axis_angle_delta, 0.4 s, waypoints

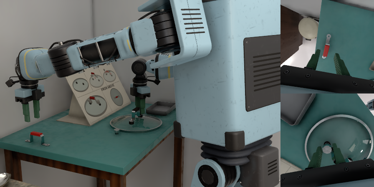R 533 -76 53, 0 -1 -100, -99 16 0, 31. L 586 425 108, 1 -1 -100, 42 -91 1, 41. Base. Camera -700 906 528, 76 -60 -24, -62 -78 0

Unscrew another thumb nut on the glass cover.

right position: 0.0 0.0 0.0; rotation: 0.00 0.00 1.00 9.9; gripper: 1.8
left position: 0.0 0.0 0.0
base: 0.0 0.0 0.0
